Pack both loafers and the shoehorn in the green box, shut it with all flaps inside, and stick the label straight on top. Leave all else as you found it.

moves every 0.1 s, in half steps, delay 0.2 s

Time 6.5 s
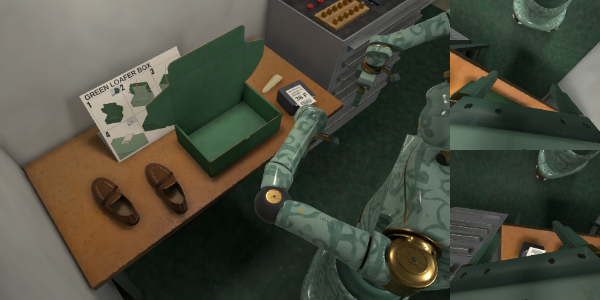C556 R627751479501600500451500413110e690662471 L562756410499600500451500413110e530703345

hold
R501500498
R496500494497504503500
R490500487493510506500 L501498498
R484498481489516511500e504506500
R476498473484524513500e504504500
R466496467478530517500e506508502
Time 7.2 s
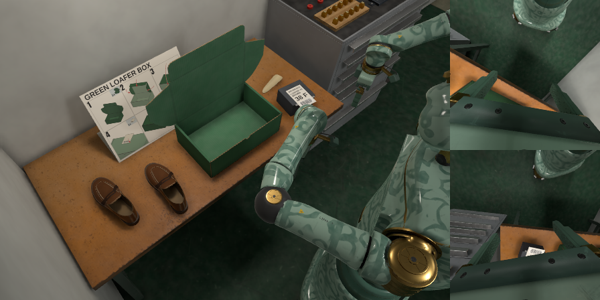C556 R626751478498600497448497415110e691663472 L562756410499600500451500413110e530703345

R457492463475536520500e509514504 L500500500
R451486461470544522500e512518503
R442478457462552524500e514522503
R435468457455556525500e513524505
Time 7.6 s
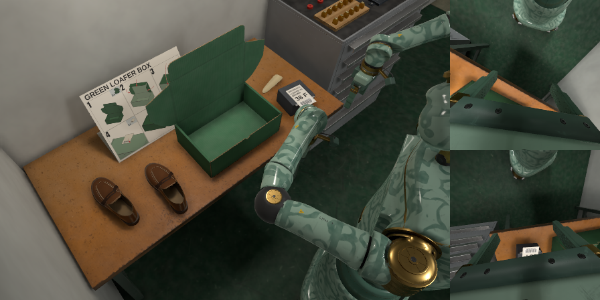C556 R619750472485598484432478430110e692665472 L562756410499600500452500413110e530703345

R428458460447562526500e513526505
R424450470441568524500e512528507
R420442479434572521500e512532507
R420432490427574520500e512534507
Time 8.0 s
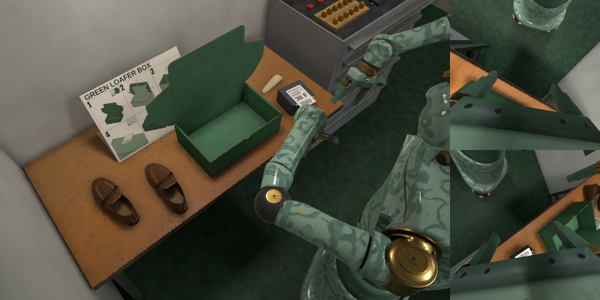C556 R605744463458584466418449474110e694669473 L562756410499600500452500413110e530703345

R423428504419576519500e512536507
R428426519410578516500
R435428534403578511500
R442434548397576509500
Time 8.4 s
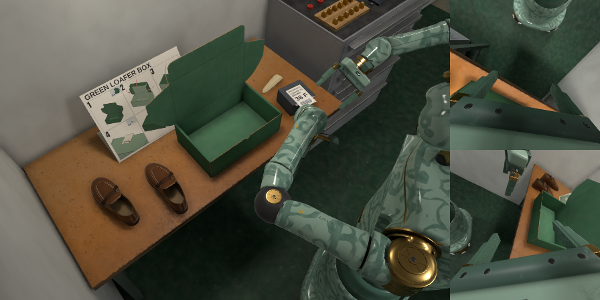C556 R588730460427556461432445548110e696676475 L562756410499600500451500413110e530703345

R451446558392574506500
R459462565389570503500
R469480567386566500500
R478500566385564497500
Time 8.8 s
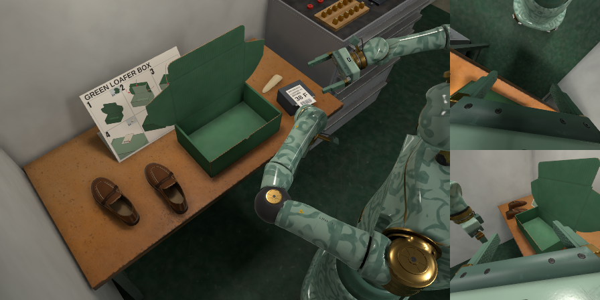C556 R576716470406527478478503597110e697684477 L562756410499600500452500413110e530703345

R485518559384562494500
R490534546383558492500
R495548528386554489500e484536513
R500556515393550483500e483534510
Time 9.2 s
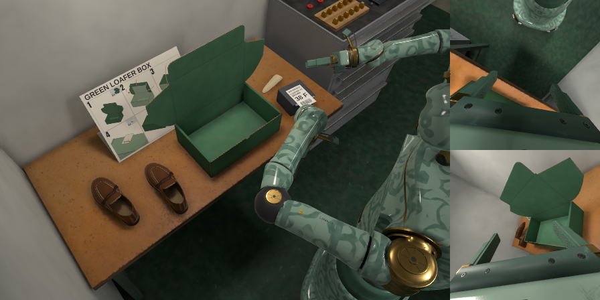C556 R570716484403522504520577561110e695691479 L562756410499600500452500413110e530703345

R510562508401548478500
R524570510414550472500
R540570514427552467500
R551564512436550461500
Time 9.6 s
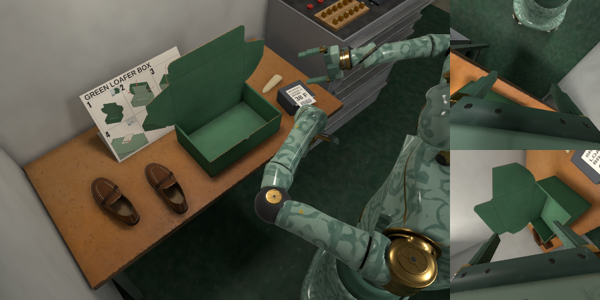C556 R570728489411543514539589475110e691697481 L562757410499600500452500413110e530703345

R555558503442544462500
R553548491449538465500
R552540484458534466500
R549530479463530468500
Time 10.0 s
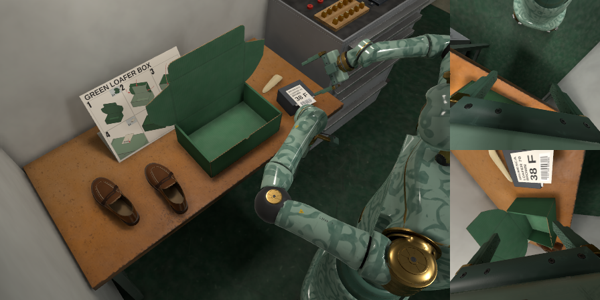C556 R580742491432572514539552424110e690699482 L562756410499600500452500413110e530703345

R545522479467524470500
R539516479474518474500
R532510480478514478500
R526506483483512483500
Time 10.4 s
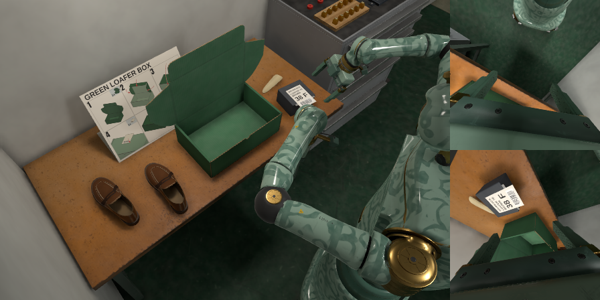C556 R591749487453588503527518405110e689700483 L562756410499600500452500413110e530703345

R520504488488508487500
R514502493492504493500
R508500497497502497500
hold
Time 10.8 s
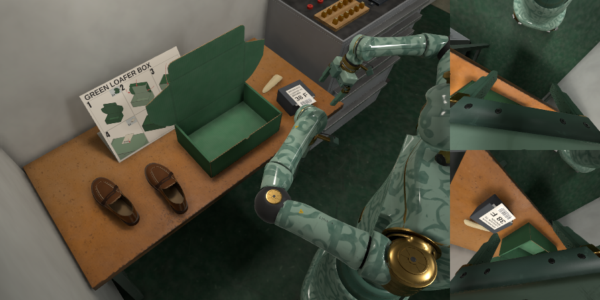C556 R597751483465594495520502402110e688701483 L562756410499600500452500413110e530703345

hold
hold
R500494500 L503494499e502476501
R501480498e500488500 L503480499e505428498
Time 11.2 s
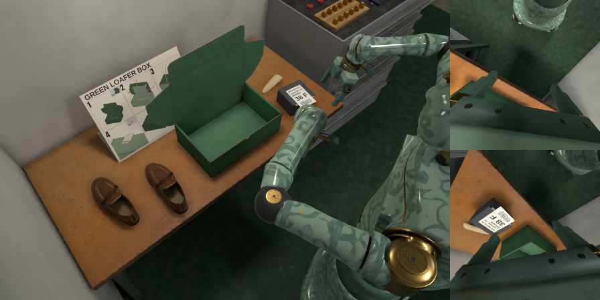C556 R597751483466594494519500402110e688700483 L562756410499600500452500413110e530703345

R503462499e501478498 L503462499e514394497
R503454499e501474498 L503452499e520390497
R501456498e499478497 L503454499e522404498
R498466499e497480497 L500464500e520422499
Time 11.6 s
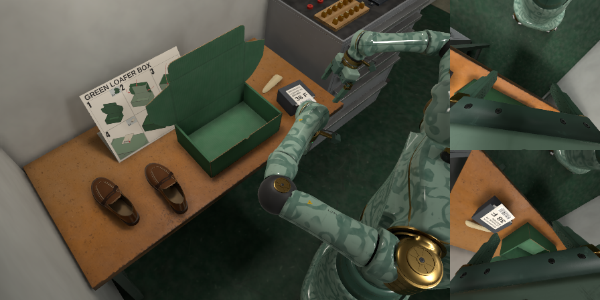C556 R598745483466594494519501402110e688698483 L562751410499600500452499413110e532690345

R498482499 L498480499e515446500
L500496500e506478500
Le502494501
hold
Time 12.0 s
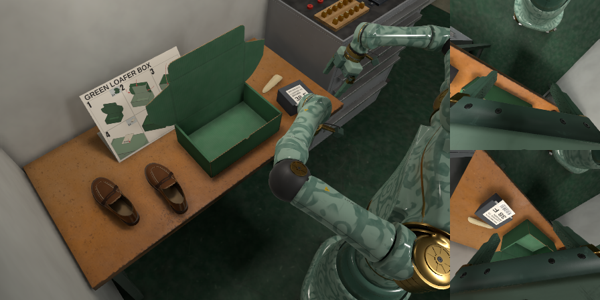C556 R597740483466594494519500402110e688693482 L562745410499600500452499413110e536672345

R502498501500500500500
R503498499
hold
B502501498
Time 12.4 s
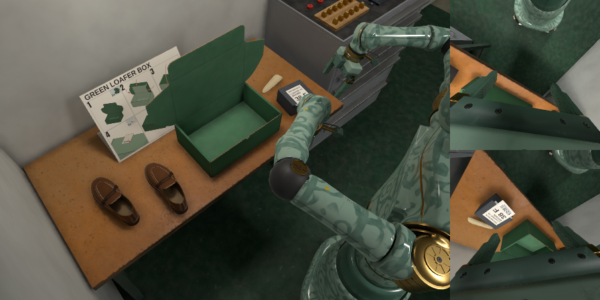C556 R597740483466594494519500402110e688694483 L562745410499600500452500413110e536672345

B505502496
B508502494
B511502492
B513503490
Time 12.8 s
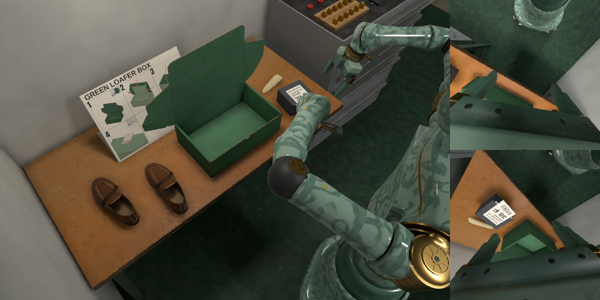C556 R597740483466594494518500402110e687694482 L561745411499600500451500413110e535672346

B515505489
B517505487
B519505486
B521506484
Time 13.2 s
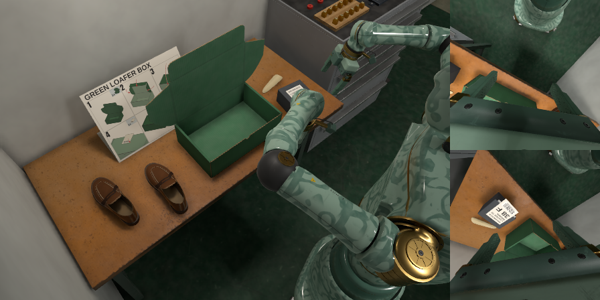C556 R595740486466594495515500401110e686694483 L557745415499600500448499415110e530672350

B523506482
B524507481
B526507481
B527507480
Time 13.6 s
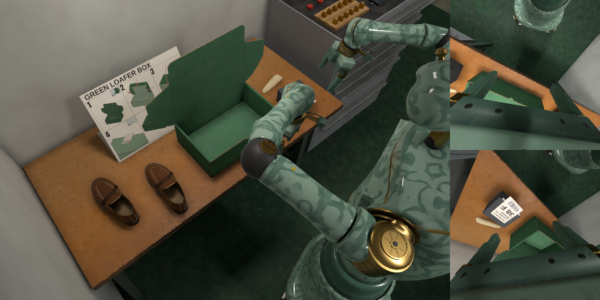C556 R593740491466594497510500401110e683694483 L551745422499600500444500417110e521672358

B528507479
B529508478
B529508478
B529508478
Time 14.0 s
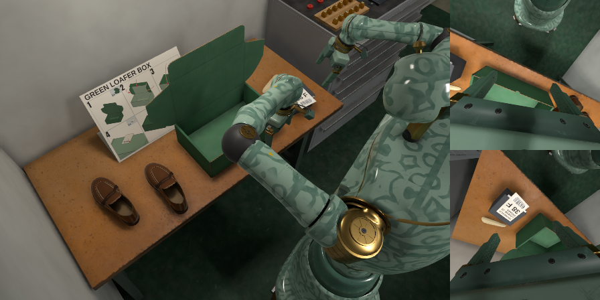C556 R590740497466594499504500400110e680694483 L544745431499600500439499421110e510672369

B530508478
B530508478
B529508478
B528508478
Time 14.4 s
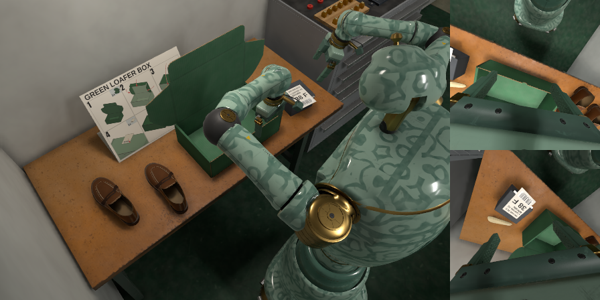C556 R587740504466594501497500400110e676694484 L537745441499600500434500425110e499672381

B527507479
B526507480
B525507481
B524506483
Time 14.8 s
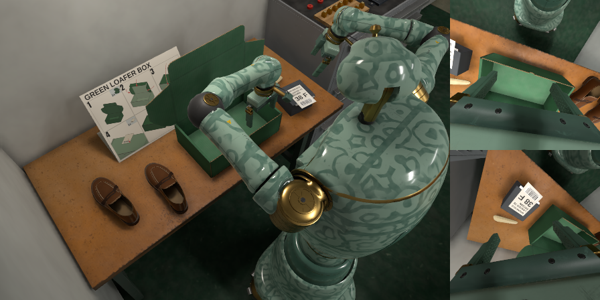C556 R585740511466594503491500400110e672694485 L531745451499600500429500430110e489672394

L500498498 B522506484
B520506485
B518505486
B516504488
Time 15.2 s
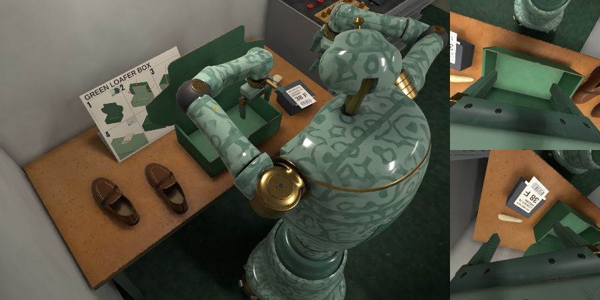C556 R584740516466594505486500401110e669694486 L526745459499600500425499433110e481672405

B513504490
B511503492
B508502493
B506502495
